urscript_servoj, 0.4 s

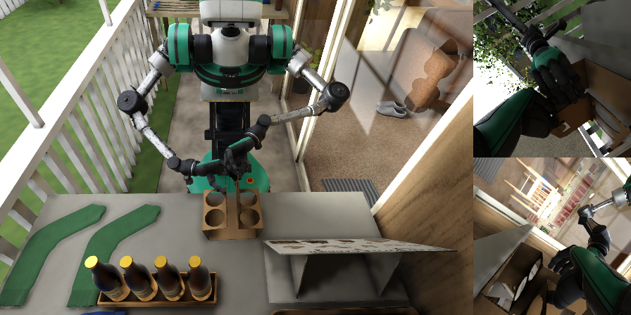R joints 56 43 -71 88 -4 34 -24, 577 -7 95, 81 58 0, -58 81 9, 41, tips 15 16 124, 21 72 125, 4 72 125, -12 72 122, -27 74 110. L joints 74 46 -82 116 1 -34 -14, 591 16 168, 98 2 -20, -1 100 10, 0, tips 15 -41 124, 22 -52 125, 4 -51 125, -12 -49 122, -28 -49 109. Torso joints 222. Base. Camera 1132 -21 865, -67 4 -74, 3 100 3
servoj([0.9731, 0.7544, -1.2352, 1.5287, -0.0762, 0.5895, -0.4157]) # right
rq_move(147) # right
set_thumb([0.015, 0.016, 0.124]) # right
set_index([0.021, 0.072, 0.125]) # right
set_middle([0.004, 0.072, 0.125]) # right
set_ring([-0.012, 0.072, 0.122]) # right
set_little([-0.027, 0.074, 0.110]) # right
servoj([1.2929, 0.7968, -1.4278, 2.0199, 0.0239, -0.5981, -0.2463]) # left
rq_move(255) # left
set_thumb([0.015, -0.041, 0.124]) # left
set_index([0.022, -0.052, 0.125]) # left
set_middle([0.004, -0.051, 0.125]) # left
set_ring([-0.012, -0.049, 0.122]) # left
set_little([-0.028, -0.049, 0.109]) # left
set_torso([0.222])
set_base([0.000, 0.000, 0.0000])

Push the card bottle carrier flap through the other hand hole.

servoj([0.8855, 0.7404, -1.1640, 1.6074, -0.0382, 0.4408, -0.4849]) # right
rq_move(114) # right
set_thumb([0.017, 0.010, 0.124]) # right
set_index([0.021, 0.079, 0.125]) # right
set_middle([0.004, 0.079, 0.125]) # right
set_ring([-0.012, 0.079, 0.122]) # right
set_little([-0.027, 0.081, 0.110]) # right
servoj([1.2907, 0.7960, -1.4262, 2.0196, 0.0210, -0.5979, -0.2435]) # left
set_thumb([0.020, -0.071, 0.109]) # left
set_index([0.020, -0.039, 0.119]) # left
set_middle([0.005, -0.043, 0.121]) # left
set_ring([-0.011, -0.043, 0.119]) # left
